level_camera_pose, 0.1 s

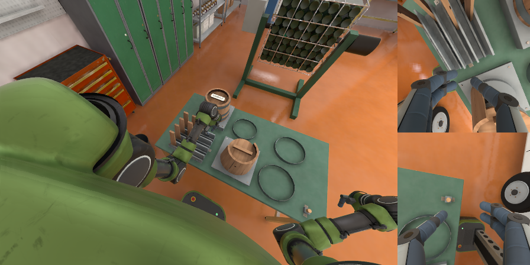R 694 739 -11, 11 94 -33, -26 -30 -92, 59, tips 0 -39 145, 12 37 146, -12 37 146. L 74 764 463, -16 98 -9, 87 19 45, 23, tips 0 21 145, 12 -20 147, -12 -19 147. Base. Camera 1004, 0 86 51, 100 0 0
R673685247511594467474470408059t500500500i500500500m500500500 L519691366484598491587519545023t500500500i500500500m500500500 B500500500

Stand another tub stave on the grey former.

L501692380487598487569519570024m500501500
